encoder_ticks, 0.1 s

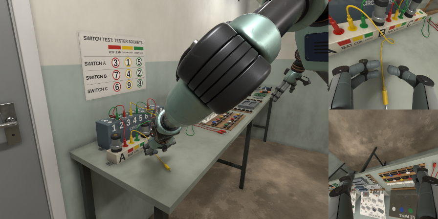R joints -3 11 138 1 -110 -92, 428 -292 223, 42 -15 -89, -6 98 -19, 126, tips 0 -75 146, 12 74 147, -12 74 147. L joints -38 58 102 64 -13 88, 412 435 57, 70 -19 -69, -11 -98 16, 14, tips 0 17 130, 12 -15 131, -12 -15 131. Torso joints 822. Base. Camera -226 696 420, 88 -39 -28, -40 -91 1
2015,2169,3616,2056,796,997,126,0,-75,146,12,74,147,-12,74,147,1614,2710,3207,2772,1903,3052,14,0,17,130,12,-15,131,-12,-15,131,822,0,0,2048

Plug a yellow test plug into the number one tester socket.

2015,2171,3617,2057,796,999,126,0,-75,146,12,74,147,-12,74,147,1663,2758,3239,2758,1686,3145,14,0,17,130,12,-14,131,-12,-16,130,822,0,0,2048
